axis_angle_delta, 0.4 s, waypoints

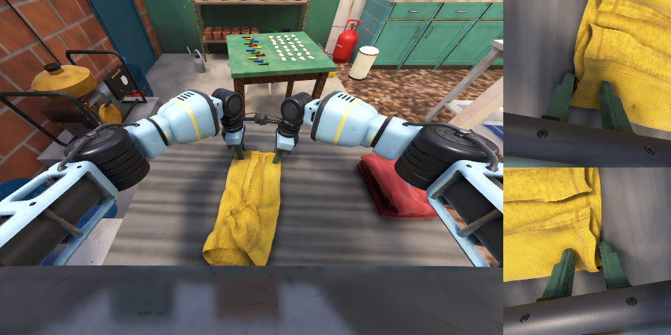R 597 -90 16, -5 18 -98, 99 -10 -7, 31. L 616 38 15, -7 -17 -98, -99 10 6, 31. Base. Head 0 54. Camera 193 0 503, 59 0 -81, 0 -100 0

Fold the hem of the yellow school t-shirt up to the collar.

right position: -0.7 0.0 -0.3; rotation: -0.27 -0.75 0.60 0.1; gripper: 1.8
left position: -0.8 0.0 -0.4; rotation: -0.17 0.87 0.46 0.6; gripper: 1.8
base: 0.0 0.0 0.0
head: 0.0 -0.1
